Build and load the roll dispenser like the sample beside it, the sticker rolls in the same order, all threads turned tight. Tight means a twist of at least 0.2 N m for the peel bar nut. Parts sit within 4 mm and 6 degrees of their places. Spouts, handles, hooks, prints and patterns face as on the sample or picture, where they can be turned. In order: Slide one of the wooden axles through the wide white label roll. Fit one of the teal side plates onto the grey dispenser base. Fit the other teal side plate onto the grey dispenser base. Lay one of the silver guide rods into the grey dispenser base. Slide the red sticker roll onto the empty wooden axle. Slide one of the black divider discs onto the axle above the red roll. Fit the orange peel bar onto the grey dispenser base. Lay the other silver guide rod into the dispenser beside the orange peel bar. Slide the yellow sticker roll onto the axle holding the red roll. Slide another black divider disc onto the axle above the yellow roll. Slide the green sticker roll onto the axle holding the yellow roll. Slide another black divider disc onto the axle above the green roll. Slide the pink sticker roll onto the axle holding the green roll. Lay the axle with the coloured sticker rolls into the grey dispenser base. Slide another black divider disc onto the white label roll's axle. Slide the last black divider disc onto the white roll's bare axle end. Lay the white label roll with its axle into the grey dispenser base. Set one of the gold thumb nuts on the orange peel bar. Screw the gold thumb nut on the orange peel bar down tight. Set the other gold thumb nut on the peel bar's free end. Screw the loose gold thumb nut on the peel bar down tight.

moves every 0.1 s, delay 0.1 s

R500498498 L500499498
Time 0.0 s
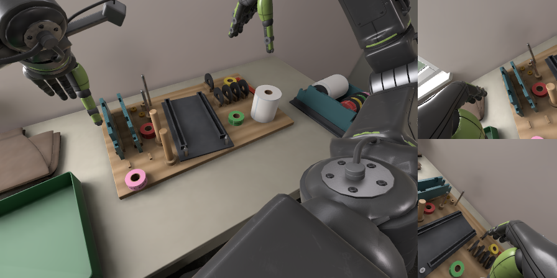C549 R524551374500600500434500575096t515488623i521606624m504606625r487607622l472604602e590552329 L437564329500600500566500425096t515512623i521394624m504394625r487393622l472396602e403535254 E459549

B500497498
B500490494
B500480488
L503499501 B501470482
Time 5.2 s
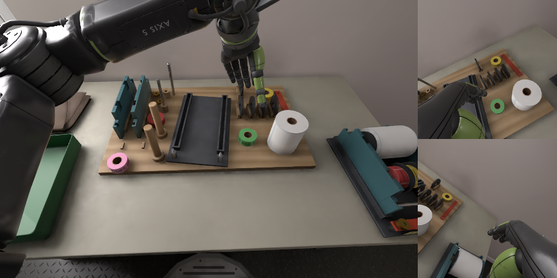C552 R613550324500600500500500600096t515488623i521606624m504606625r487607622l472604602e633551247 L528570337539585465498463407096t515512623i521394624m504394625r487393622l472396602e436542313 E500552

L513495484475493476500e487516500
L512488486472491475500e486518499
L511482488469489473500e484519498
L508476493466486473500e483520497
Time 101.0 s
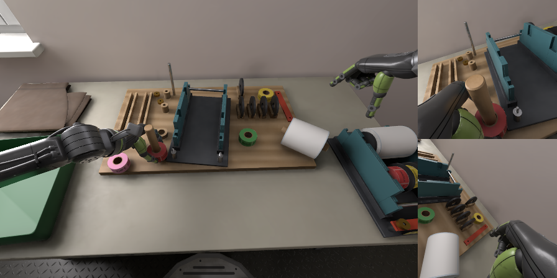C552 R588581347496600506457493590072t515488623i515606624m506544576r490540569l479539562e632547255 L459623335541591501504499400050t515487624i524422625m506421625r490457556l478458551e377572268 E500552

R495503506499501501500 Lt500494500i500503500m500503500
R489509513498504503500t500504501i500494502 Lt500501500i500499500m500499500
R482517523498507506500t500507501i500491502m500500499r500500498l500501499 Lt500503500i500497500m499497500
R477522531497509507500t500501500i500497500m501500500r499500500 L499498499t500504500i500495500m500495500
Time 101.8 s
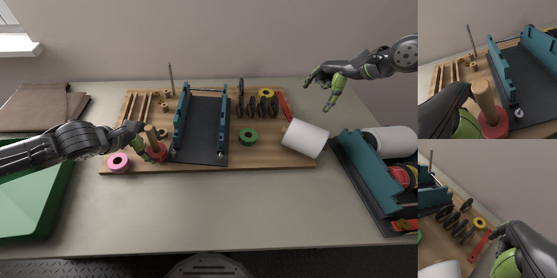C552 R572595366480598500475495597059t516496624i515598625m507543574r490540566l478539560e622547277 L457617335541591500503499400068t515495625i524412625m506412626r490458559l478460554e374567266 E500552

R474526536497511508500 L476467505505511504500r500500504l500500503e489478484
R475525533497511508500 L477473506506515505500r500500502l500500502e492484486
R480519526498509506500 L477474507506516505500r500500502
R487512517499506504500 L477475507506517505500
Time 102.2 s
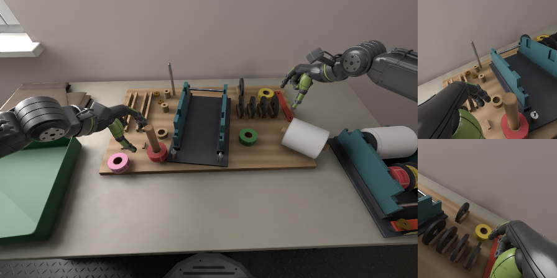C552 R561607381468595497491500600059t516496624i515598625m506543574r490540567l478539560e612552291 L447605338535594500485506401069t515495624i524412625m506411626r490459564l478460558e371559259 E500552

R494505508 L477475507507517505500r500500502l501500501
R498500502500501501500 L477475507507517506500r500501501
L478476507506516506500t500499500r500501501
L478476507506516506500l500501501
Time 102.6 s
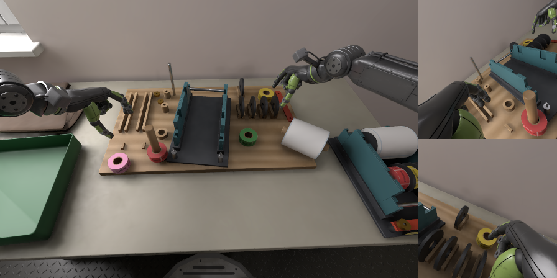C552 R558609384466594498495501600059t516496624i515598625m506543574r490540567l478539560e610553293 L436594341528596502461513409069t515495624i524412625m506411626r490459566l479460559e370556257 E500552

L478476506506517506500
R501499499 L478476506507517505500
L480479506506515504500
L483482505505512504500
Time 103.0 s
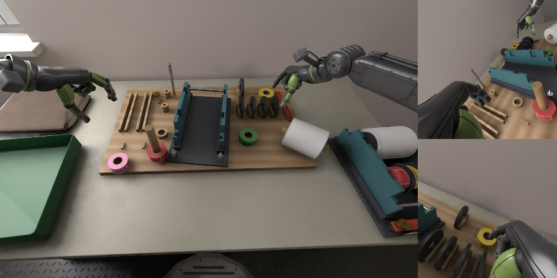C552 R558609384466594498495501600059t516496624i515598625m506543574r490540567l478539560e610553292 L426584344521598505439517422068t515495624i524412625m506411626r490460566l478461560e370555258 E500552

L491489502503507503500
hold
hold
hold
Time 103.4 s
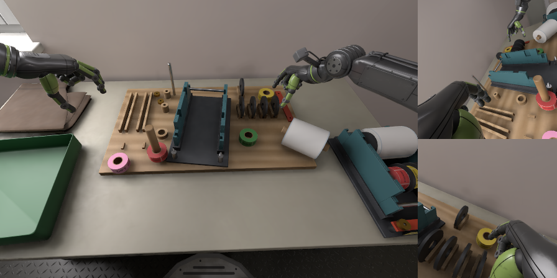C552 R558609384466594498495501600059t516496624i515598625m506543574r490540567l478539560e610553292 L423581346518598506432517429068t515495624i524412625m506411626r490460566l478461560e370555259 E500552

hold
hold
L501500499
hold
L501499499
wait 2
R500507499
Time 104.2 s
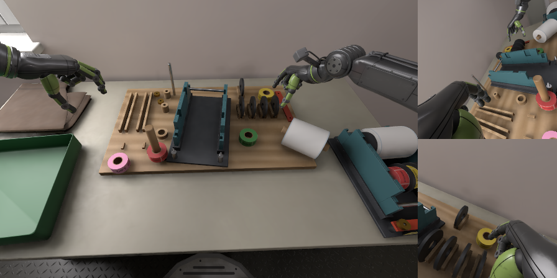C552 R558609384466594498495501600059t516496624i515598625m506543574r490540567l478539560e610553292 L423581346518598506432517429068t515495624i524412625m506411626r490460566l478461560e370555259 E500552

R501516499
R501522499
R500521499
R500517499501500500500
